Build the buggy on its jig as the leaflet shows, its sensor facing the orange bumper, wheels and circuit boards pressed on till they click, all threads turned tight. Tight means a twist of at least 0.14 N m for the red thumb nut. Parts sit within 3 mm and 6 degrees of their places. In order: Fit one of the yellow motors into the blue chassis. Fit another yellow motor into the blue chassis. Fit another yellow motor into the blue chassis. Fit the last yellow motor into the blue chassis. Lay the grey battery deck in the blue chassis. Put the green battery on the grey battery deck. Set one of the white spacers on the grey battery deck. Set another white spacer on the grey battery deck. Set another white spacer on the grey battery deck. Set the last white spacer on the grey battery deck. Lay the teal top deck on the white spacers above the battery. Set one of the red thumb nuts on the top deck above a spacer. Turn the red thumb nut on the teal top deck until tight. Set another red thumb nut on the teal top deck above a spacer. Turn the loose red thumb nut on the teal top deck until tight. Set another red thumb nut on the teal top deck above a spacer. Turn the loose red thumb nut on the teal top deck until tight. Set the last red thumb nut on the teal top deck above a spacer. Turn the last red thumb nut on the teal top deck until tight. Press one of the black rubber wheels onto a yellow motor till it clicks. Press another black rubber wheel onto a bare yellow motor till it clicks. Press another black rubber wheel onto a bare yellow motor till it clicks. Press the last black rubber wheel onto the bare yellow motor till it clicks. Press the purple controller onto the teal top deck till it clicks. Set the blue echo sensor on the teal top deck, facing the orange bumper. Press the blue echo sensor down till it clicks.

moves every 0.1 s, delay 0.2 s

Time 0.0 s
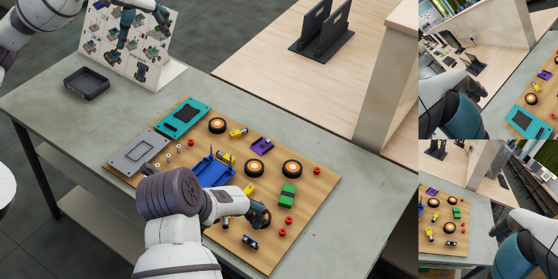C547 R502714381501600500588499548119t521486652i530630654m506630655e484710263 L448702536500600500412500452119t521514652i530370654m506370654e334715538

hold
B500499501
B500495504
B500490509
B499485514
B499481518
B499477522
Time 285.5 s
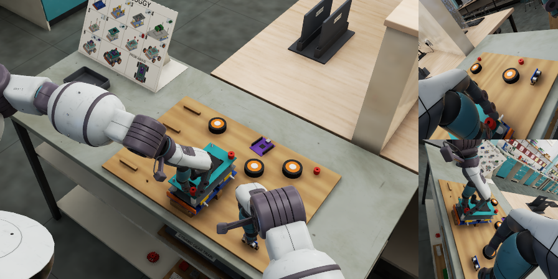C547 R517735396500600499489501599013t521534653i523581655m508554593e545717266 L485760443497600498408496460000t509457654i536435656m509444587e356706482

Lt507508500i493492500
Lt514509500i487491500
Lt514507500i487494500
Lt510500499i492500499
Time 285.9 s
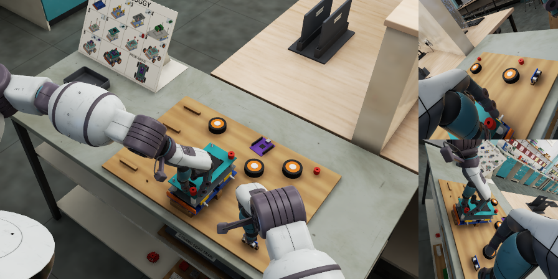C547 R517735396500600499489501599013t521534653i523581655m508554593e545717266 L485760443497600498408496460003t508461654i536430655m509444587e356706482

Lt505492498i498508498
Lt502487497i501513497
Lt499487498i502513498
Lt498488498i502512497
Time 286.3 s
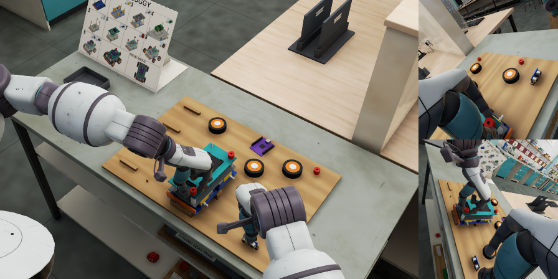C547 R517735396500600499489501599013t521534653i523581655m508554593e545717266 L485760443497600498408496460008t522464654i524427655m509444587e356706482

hold
Lt498487497i504512496
Lt497486497i505512496
Lt496485497i505513496
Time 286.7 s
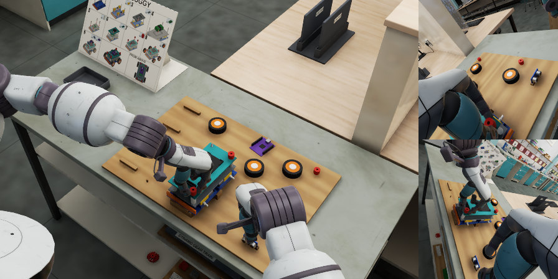C547 R517735396500600499489501599013t521534653i523581655m508554593e545717266 L485760443497600498408497461006t521463654i524429655m509444587e356706482

Lt497484497i504514496
Lt499484498i502514496
Lt500484498i500514496
Lt496495500i502503500
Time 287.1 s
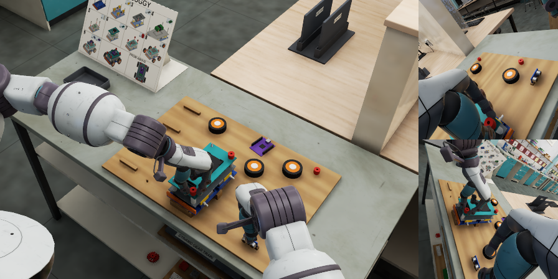C547 R517735396500600499489501599013t521534653i523581655m508554593e545717266 L485760443497600498408497460003t514461654i532431655m509444587e356706482

Lt496498500i504500500
Lt495500500i504498500
Lt498502500i502496500
Lt505506500i496493500
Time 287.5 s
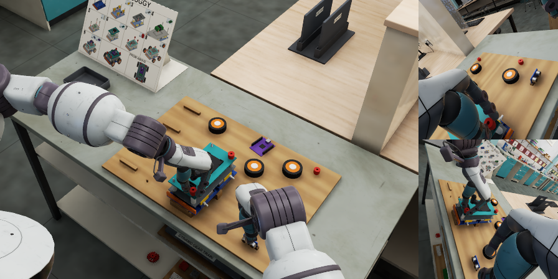C547 R517735396500600499489501599013t521534653i523581655m508554593e545717266 L485760443497600498408496460000t507458654i537435655m509444587e356706482

Lt512509500i489492500
Lt515508500i486493500
Lt512503499i490498500
Lt507496499i496505499
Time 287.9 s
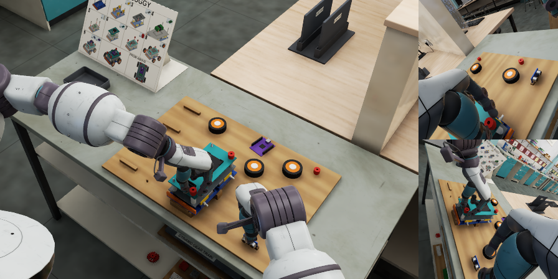C547 R517735396500600499489501599013t521534653i523581655m508554593e545717266 L485760443497600498408496460005t511462654i534428655m509444587e356706482

Lt503489498i500511498
Lt501487497i501513497
Lt498488498i502512497
Lt497488497i502512496
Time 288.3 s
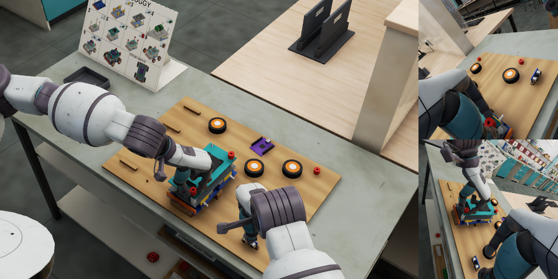C547 R517735396500600499489501599013t521534653i523581655m508554593e545717266 L485760443497600498408496460007t523463654i524428655m509444587e356706482

Lt497487497i503512496
Lt497487497i504512496
Lt498486497i505513496
Lt498485498i505513497
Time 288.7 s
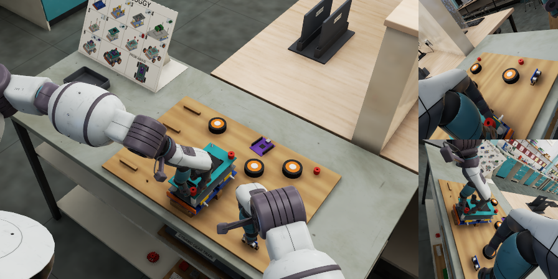C547 R517735396500600499489501599013t521534653i523581655m508554593e545717266 L485760443497600498408497460005t519463654i525429655m509444587e356706482

Lt499484498i503514496
Li501514496
Lt502485498
Lt496497500i503502500
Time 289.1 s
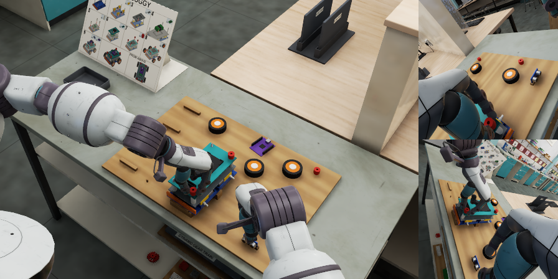C547 R517735396500600499489501599013t521534653i523581655m508554593e545717266 L485760443497600498408497460000t512459654i533433656m509444587e356706482

Lt494499500i505499500
Lt496501500i504498500
Lt502505500i499494500
Lt509508500i492492500
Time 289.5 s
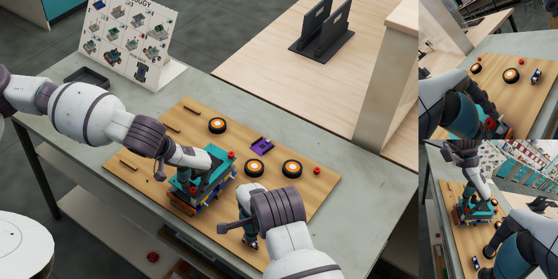C547 R517735396500600499489501599013t521534653i523581655m508554593e545717266 L485760443497600498408497460000t507457654i537434656m509444587e356706482

Lt514509500i486492500
Lt513506499
Lt509499499i494502499
Lt504491498i499509498
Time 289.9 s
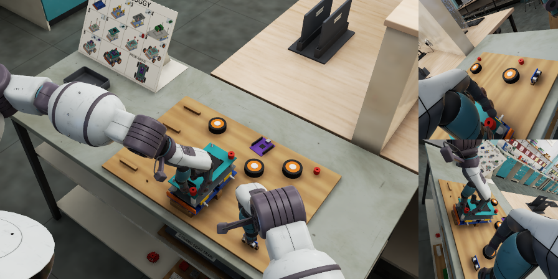C547 R517735396500600499489501599013t521534653i523581655m508554593e545717266 L485760443497600498408496460008t514464654i531427656m509444587e356706482

Lt502487498i501513497
Lt498488497i501512497
Lt498488498
Li503512497
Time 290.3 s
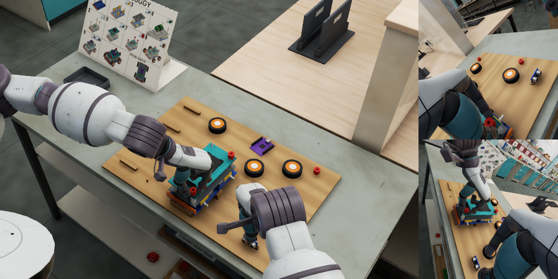C547 R517735396500600499489501599013t521534653i523581655m508554593e545717266 L485760443497600498408496461006t522463654i525429655m509444587e356706482

Lt498487497i504512496
Lt497486497i505513496
Lt496485497i504513496
Lt497484498i503514496
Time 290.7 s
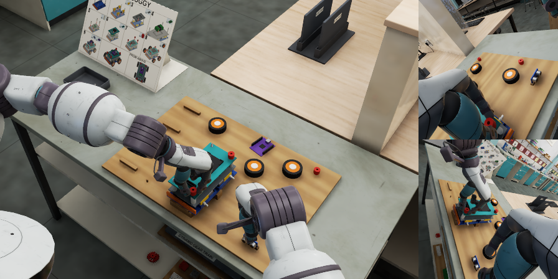C547 R517735396500600499489501599013t521534653i523581655m508554593e545717266 L485760443497600498408497460005t519462654i527430655m509444587e356706482

Lt499484498i502514496
Lt501484498i500514496
Lt496496500i502503500
Lt495499500i504499500
